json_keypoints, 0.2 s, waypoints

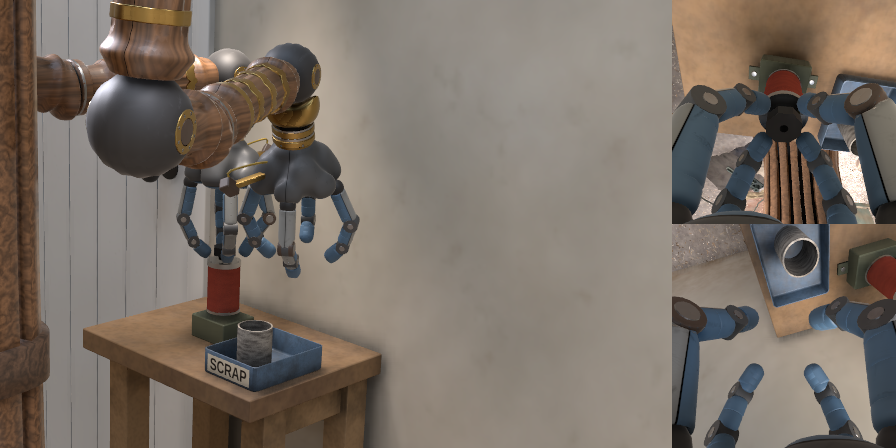R 510 -65 1008, 28 12 -95, 84 44 31, 74, tips 0 -47 179, 46 0 178, 0 46 179, -46 0 179. L 573 141 958, 0 -1 -100, 75 -66 1, 44, tips 0 32 179, 32 0 179, 0 -32 179, -32 0 179. Camera -745 -1060 1450, 78 58 -24, 61 -79 5
{"right": {"points": [476.2, -79.5, 1122.5, 470.9, -85.8, 994.0, 549.8, -44.5, 1022.7], "thumb": [0.0, -46.8, 178.7], "index": [46.2, -0.1, 178.3], "middle": [-0.3, 46.3, 178.6], "ring": [-46.3, 0.1, 178.6]}, "left": {"points": [572.3, 141.8, 1078.0, 596.8, 120.0, 958.2, 548.6, 162.1, 957.8], "thumb": [0.0, 31.9, 178.7], "index": [32.0, 0.3, 178.8], "middle": [0.0, -31.7, 178.9], "ring": [-32.3, 0.5, 179.0]}}

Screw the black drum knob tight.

{"right": {"thumb": [0.0, -46.5, 178.7], "index": [46.3, -0.1, 178.3], "middle": [-0.3, 45.7, 178.5], "ring": [-45.9, 0.1, 178.5]}, "left": {"points": [572.5, 142.2, 1078.3, 592.4, 122.5, 958.4, 553.0, 160.3, 958.1], "thumb": [0.0, 26.9, 178.7], "index": [27.0, 0.3, 178.8], "middle": [0.0, -26.6, 178.9], "ring": [-27.2, 0.5, 179.0]}}
